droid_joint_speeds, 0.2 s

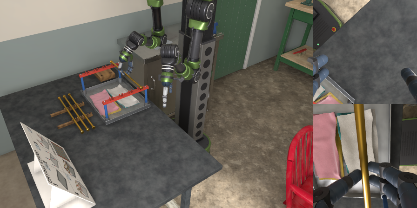R joints -29 -18 137 -21 -77 -154, 385 -104 981, 12 1 -99, -99 0 -12, 6, tips 0 -12 145, 12 12 147, -12 11 147. L joints 21 2 140 -16 -104 -165, 404 374 1078, 0 0 -100, 71 71 0, 113, tips 0 66 146, 12 -64 146, -12 -64 147. Torso joints 688. Base. Camera 1105 1302 1918, -45 -66 -61, -82 57 0

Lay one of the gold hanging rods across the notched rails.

[0.01, -0.02, -0.03, 0.00, 0.05, 0.01, 1.00, 0.000, 0.000, 0.000, 0.000, 0.000, 0.000, 0.000, 0.000, 0.000, 0.00, 0.00, 0.00, 0.00, 0.00, 0.00, 0.11, 0.000, 0.000, 0.000, 0.000, 0.000, 0.000, 0.000, 0.000, 0.000, 0.000, 0.000, 0.000, 0.00]
